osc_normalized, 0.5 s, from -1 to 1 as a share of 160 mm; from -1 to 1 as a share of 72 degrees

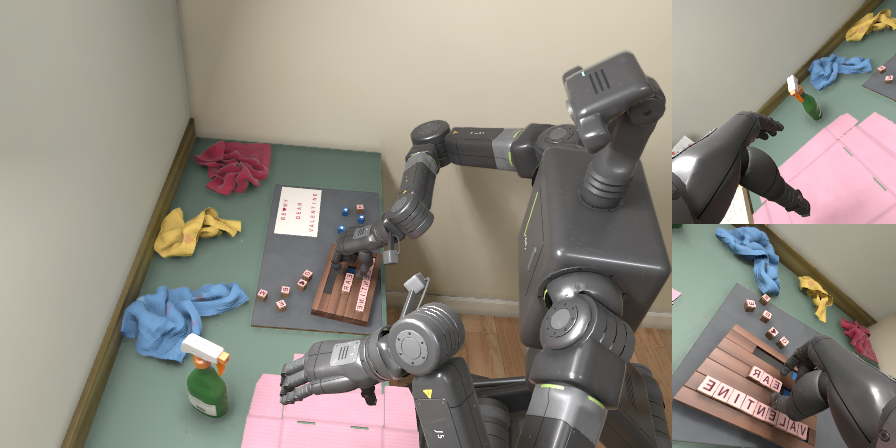R 413 -68 55, 0 0 -100, 100 -3 0, 15, tips 15 25 124, 15 68 125, 7 43 66, -10 41 59, -22 39 53. L 377 350 276, 0 0 -100, -100 0 0, 96, tips 15 12 123, 21 -106 124, 4 -106 125, -13 -107 122, -28 -104 102. Base. Camera 337 762 1014, 10 -71 -70, -97 -22 8

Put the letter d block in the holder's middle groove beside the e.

[0.421, 0.035, 0.038, -0.002, -0.004, -0.165, 0.69, 0.000, 0.006, 0.000, 0.000, 0.000, 0.000, -0.006, -0.002, 0.038, 0.001, 0.006, 0.026, -0.004, 0.007, 0.020, 0.000, 0.000, 0.000, 0.000, 0.000, 0.000, -1.00, 0.000, 0.000, 0.000, 0.000, 0.000, 0.000, 0.000, 0.000, 0.000, 0.000, 0.000, 0.000, 0.000, 0.000, 0.000, 0.000, 0.000, 0.000]
